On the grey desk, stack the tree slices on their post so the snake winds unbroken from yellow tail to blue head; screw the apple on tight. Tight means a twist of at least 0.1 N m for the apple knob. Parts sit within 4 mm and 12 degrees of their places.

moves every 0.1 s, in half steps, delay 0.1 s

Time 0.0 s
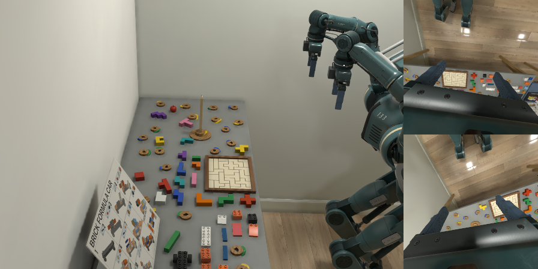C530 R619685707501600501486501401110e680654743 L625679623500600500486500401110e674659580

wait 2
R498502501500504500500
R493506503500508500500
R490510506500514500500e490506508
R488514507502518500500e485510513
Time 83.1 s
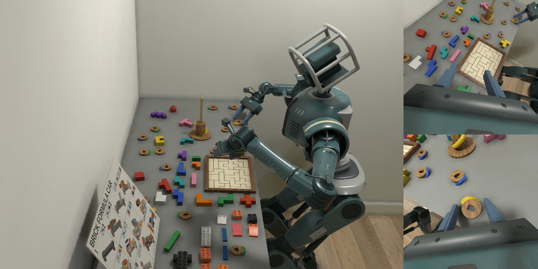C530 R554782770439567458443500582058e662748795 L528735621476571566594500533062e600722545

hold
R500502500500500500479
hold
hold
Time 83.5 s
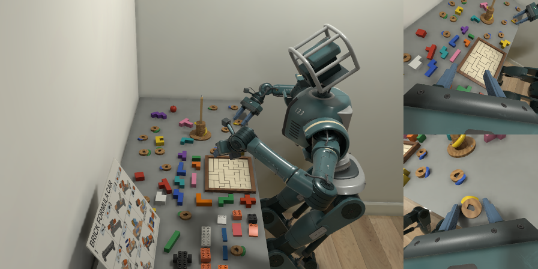C530 R554783769439567458443500582050e662748794 L528735621476571566594500533062e600722545

hold
hold
hold
R500486502
R500470502
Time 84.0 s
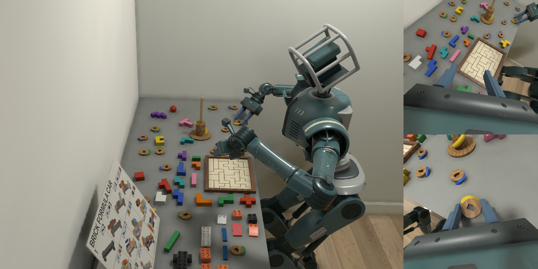C530 R554783769439567458443500582044e663748794 L528735621476571566594500533062e600722545

R499452498e494494507
R499440498e492498506
R500446500e490498506
R500460500e492496506
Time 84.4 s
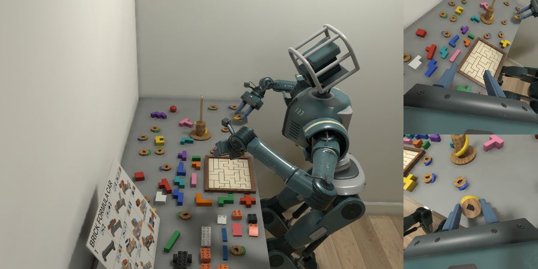C530 R554773770439567458443500582044e662747796 L528735621476571566594500533062e600722545

R500480500e495498503
hold
hold
hold
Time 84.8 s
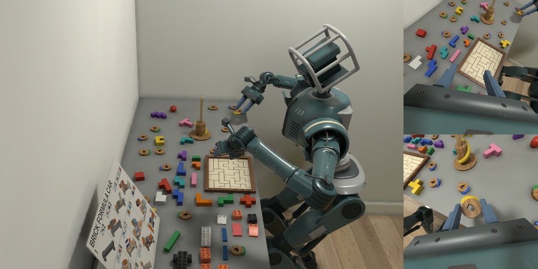C530 R554768770439567458443500582044e661746796 L528735621476571566594500533062e600722545

hold
B500503505
B500509514
B500515523
B501521532
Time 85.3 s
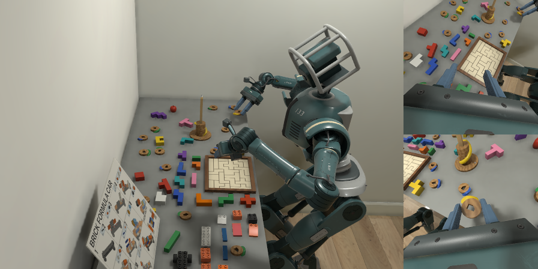C530 R552768767440567457442500581044e659746795 L529735618475571566594500535062e603722543

B501526540
B500530545
B500533550
B500535553
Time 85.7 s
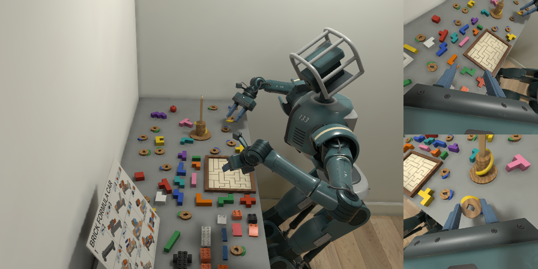C530 R542768746445567450433500574044e645746787 L537735596468571563589500545062e618722530

B500535553
B499534551
B499531548
B500528544
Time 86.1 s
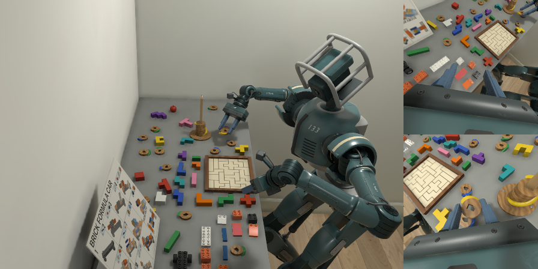C530 R533768715454567442422500563044e628746772 L552735566458571557581500559062e643722514

B501524537
B501519529
B500513520
B500507511
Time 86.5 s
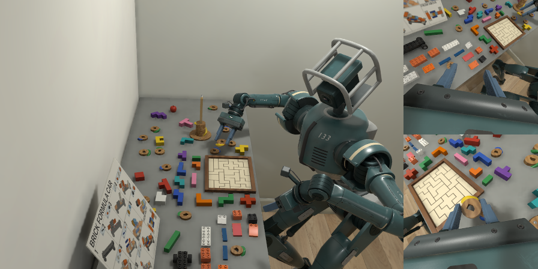C530 R530768692461567437415500553044e617746760 L565735546452571551573500568062e662722505

hold
hold
hold
hold
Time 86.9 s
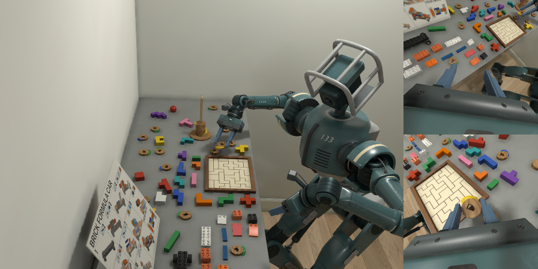C530 R529768689462567437414500551044e616746758 L568735543451571550572500569062e665722504

hold
R494486517500500500490
R488470536
R480458559500504500500e496502499
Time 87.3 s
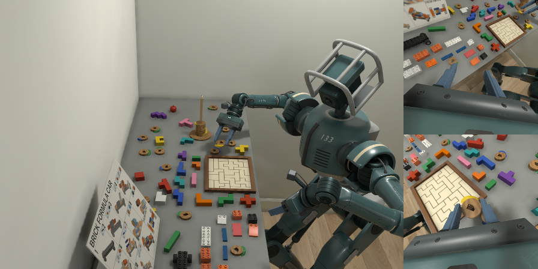C530 R528766692462567437414500551044e616746758 L568735543451571550572500569062e665722504

R476450577500508500500e496502499
R480446588500512500500e498500500
R483442591500516500500e500494502
R486442589500522500500e500494502
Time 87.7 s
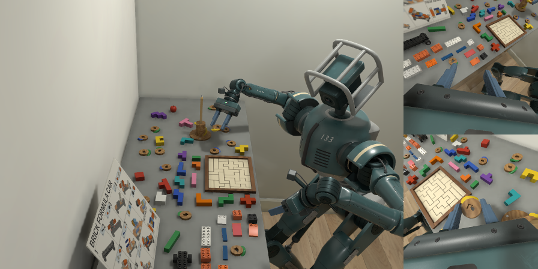C530 R524755709458567439418500557044e615746758 L568735543451571550572500569062e665722504

R488440588500524500500
R490438588500526500500
R490436586500528500500
R491434584500528500500e486482507
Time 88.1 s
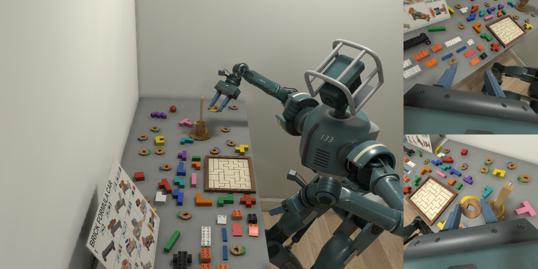C530 R522741728447567448430500571044e615744758 L568735543451571550572500569062e665722504

R487434581500526500500e480480508
R482448561500522500500e478478507
R480466534502518499500e482480506
R486482515e489490504
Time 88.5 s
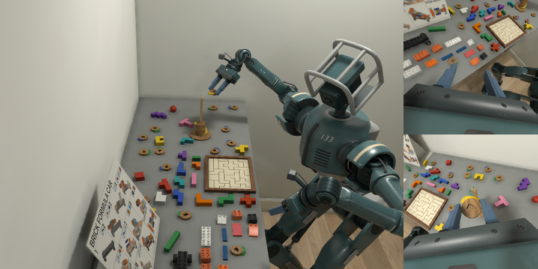C530 R519729743439567458444501583044e611739760 L568735543451571550572500569062e665722504

R495494503500504500500
hold
hold
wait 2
R476500486500500500504
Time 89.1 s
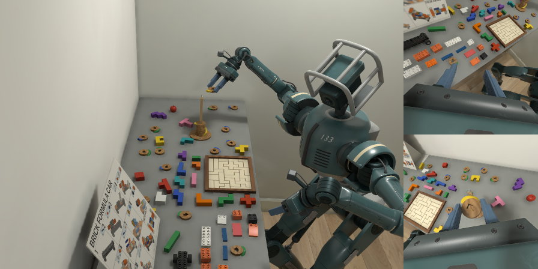C530 R518727744438568461447500585044e610738761 L568735543451571550572500569062e665722504

R451502470
R445504465
R453506471500500502500
R469510483
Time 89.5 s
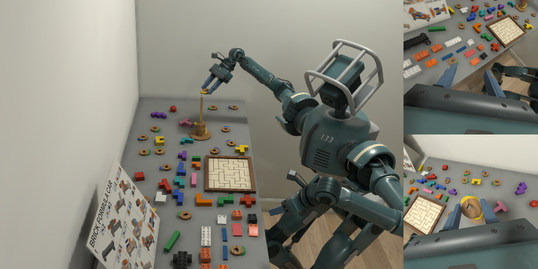C530 R509727739438568461447501585044e604734761 L568735543451571550572500569062e665722504

R484518490e494506499
R497522497
R500522500
R500522500
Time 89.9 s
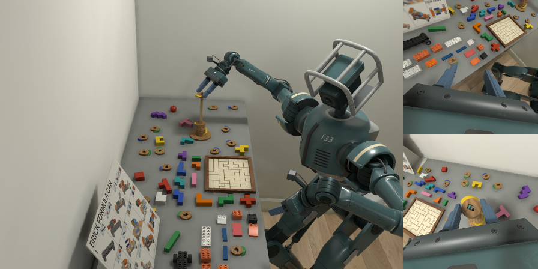C530 R505731736437567460447500585044e603735761 L568735543451571550572500569062e665722504

R500524500
R500532500
R500544500
R500562500e519516496
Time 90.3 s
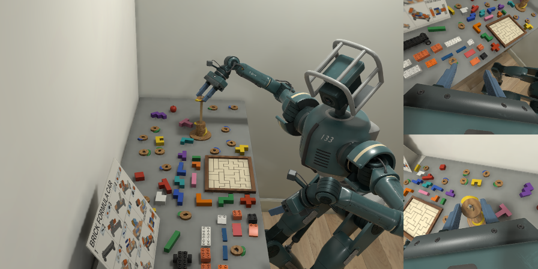C530 R505737736437567460447500585044e606736761 L568735543451571550572500569062e665722504

R500582500e522520495
R500588500e524522493
R500586500e524520493
R500572500e515512495
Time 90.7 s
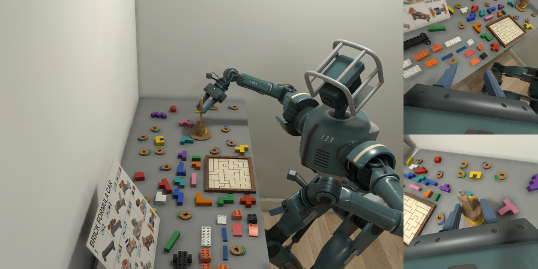C530 R505753736437567460447500584044e611740760 L568735543451571550572500569062e665722504

R500550500e507506497
R500530500e500504498
R500518500e500504498
R500508500
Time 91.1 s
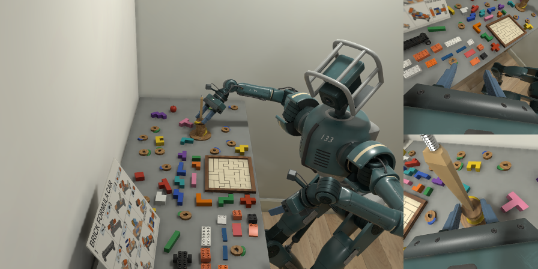C530 R505765736437567460446500584044e613742759 L568735543451571550572500569062e665722504

hold
hold
R500502500500498498516
hold
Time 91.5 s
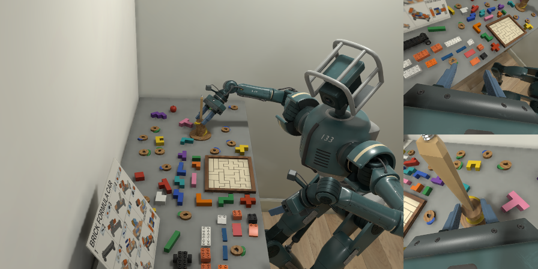C530 R505766736437567460446500584044e614743759 L568735543451571550572500569062e665722504

hold
hold
hold
hold
R507490504500504500500
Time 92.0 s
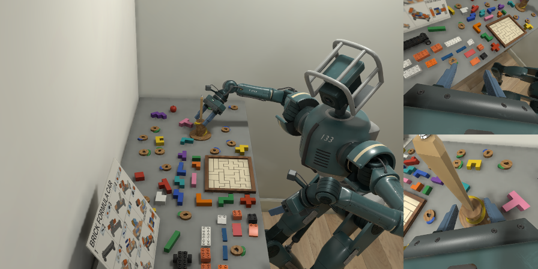C530 R505766736438568460446500584060e613742759 L568735543451571550572500569062e665722504

R521476509500512500500
R533468508500520498500
R539468501500530498500e543492493
R535474492500536498497e541490493
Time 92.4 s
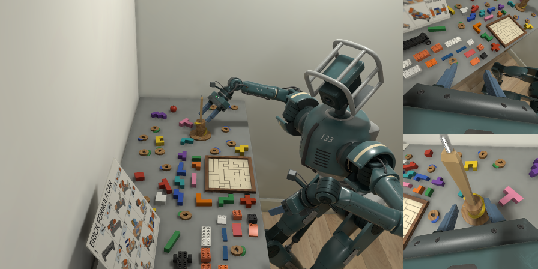C530 R510761738434568467456500590060e618741759 L568735543451571550572500569062e665722504

R526484484501538496500e530488497
R515492479501538496500e510486500
R505496477501540496500e493486504
R498500473499540496500
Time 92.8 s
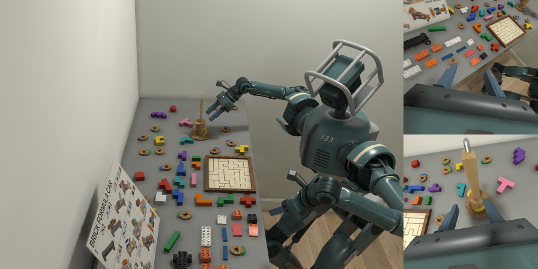C530 R515757734429570489484500599057e625739758 L568735543451571550572500569062e665722504

R492504472499538496500
R486506472499538496500
R482504473499538498500
R478504470499540498500
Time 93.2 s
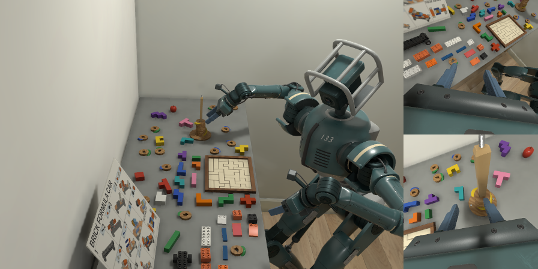C530 R513758728431572509513500599057e616735760 L568735543451571550572500569062e665722504

R474506469499540498500
R470506470499538496500
R467506472499538496500
R464508471499538498500
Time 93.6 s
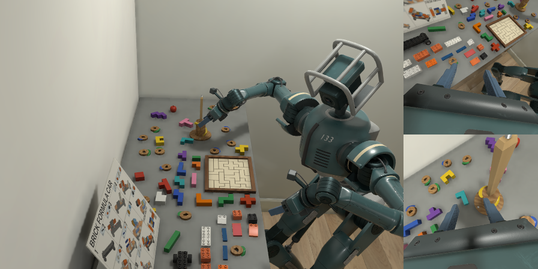C530 R507759722438573528541499591057e595729761 L568735543451571550572500569062e665722504

R462508471499540498500
R458508470499540498500
R457510472499538498500
R453510471499538498500
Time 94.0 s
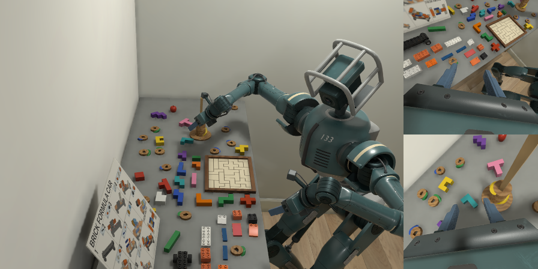C530 R498761715450574545566499575057e571722754 L568735543451571550572500569062e665722504

R453510473498538500500
R451510472496538499500e428476438
R449510472496538499500
R447508473498538500500
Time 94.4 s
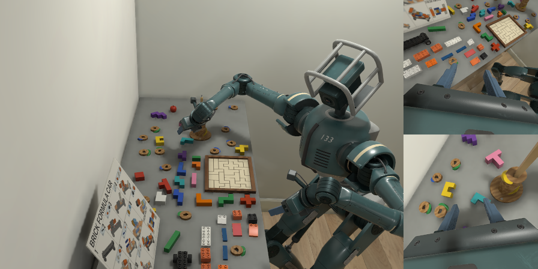C530 R487763709466576556585499553057e552717742 L568735543451571550572500570062e665722504

R447514473498536500500
R446514475498536500500
R446514475498538500500
R448516478496538499500
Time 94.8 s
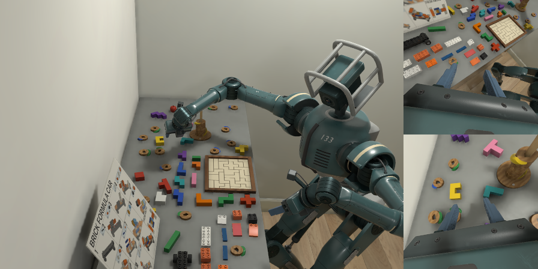C530 R476766704484576562596499526057e539716725 L568735543451571550572500570062e665722504

R449516480496538501500
R455516483498536501500
R462518485498534500500
R470518489498530500500
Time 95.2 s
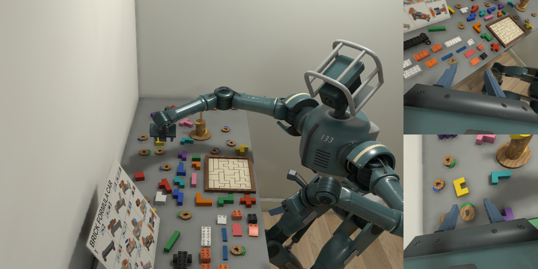C530 R465770699502578563600499498057e530718705 L568735543451571550572500570062e665722504

R479516493500524502500
R488514497500518502500
R496508501500510502500
hold
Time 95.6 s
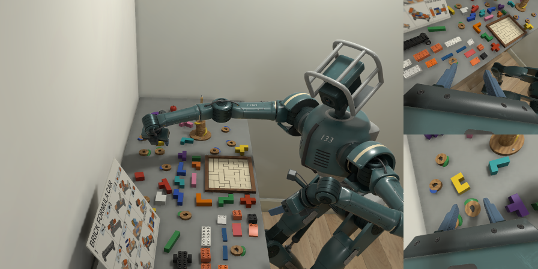C530 R462773697512578561598499481057e527723686 L568735543451571550572500569062e665722504

hold
hold
R498520501
R500540502
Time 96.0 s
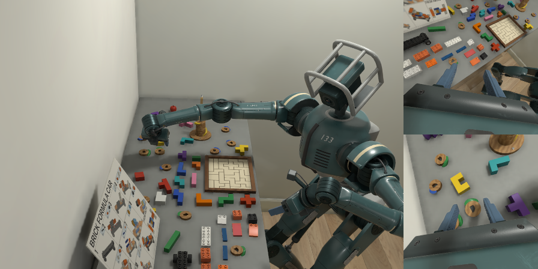C530 R462773698512578561598500481057e527723685 L568735543451571550572500569062e665722504

R500546500
R500536502500502500500
R500522500
R500510500
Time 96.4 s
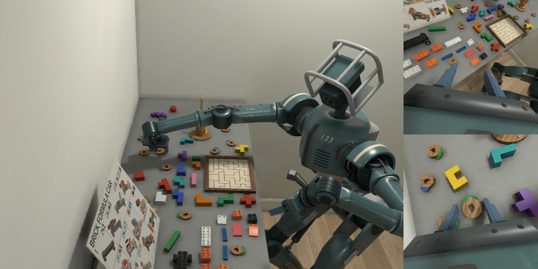C530 R462782698513578561598500480057e527728682 L568735543451571550572500569062e665722504

hold
hold
R499500498500500500479
hold
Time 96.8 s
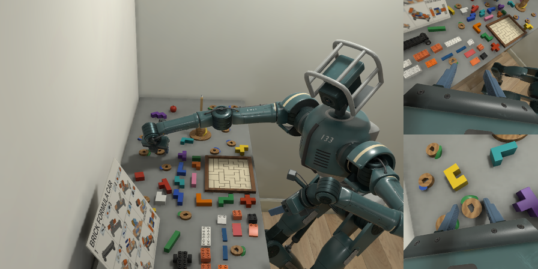C530 R462783698513578561598500480057e527729681 L568735543451571550572500569062e665722504

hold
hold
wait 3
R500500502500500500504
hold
